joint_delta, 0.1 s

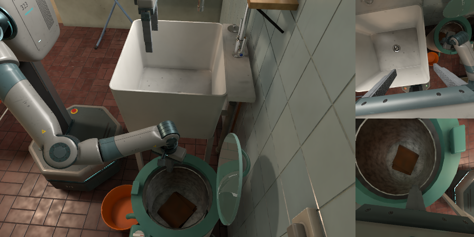R joints 44 36 -48 74 52 -88 -46, 659 -359 602, 1 -1 -100, -94 34 -1, 0. L joints 106 5 -85 83 -75 98 -100, 575 -76 1054, 0 0 -100, 0 -100 0, 128. Torso joints 620. Camera 727 -837 1539, -5 63 -78, 100 8 0

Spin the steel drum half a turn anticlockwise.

R445565518584523503514500 L500499500499500500499500
